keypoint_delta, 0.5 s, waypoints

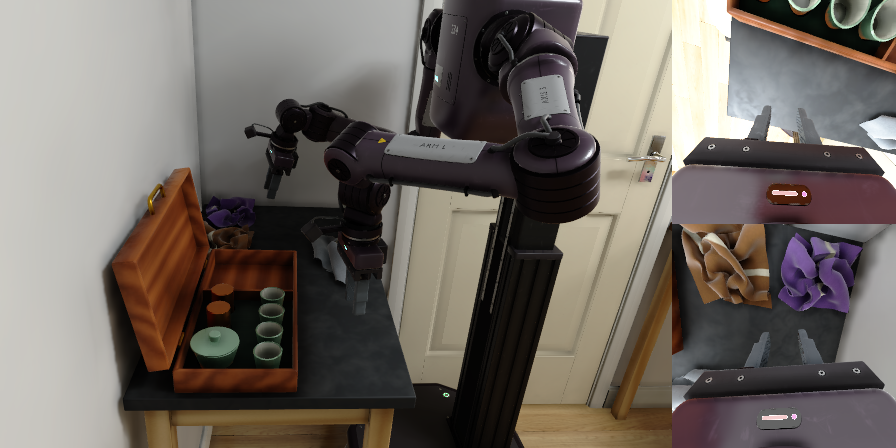R -144 484 1260, -25 97 7, -27 -14 95, 40. L 64 493 763, 1 100 -1, -26 1 97, 36. Base. Camera 600, 3 41 91, 100 -6 0

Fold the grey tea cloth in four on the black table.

R557521389560507525479504446 L500500500 B499501500
